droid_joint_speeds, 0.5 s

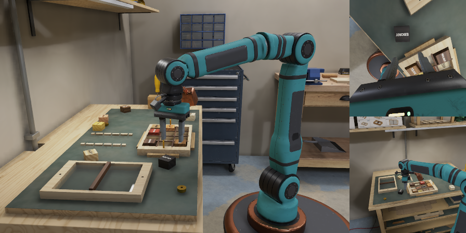R joints -31 -6 106 -1 80 140, 519 274 102, 0 -1 -100, 95 -32 0, 53. Base. Camera 443 1218 466, 7 -95 -29, -100 -7 -1

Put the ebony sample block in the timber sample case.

[-0.08, 0.09, -0.02, 0.01, -0.08, 0.33, 0.47, 0.000, 0.000, 0.000]
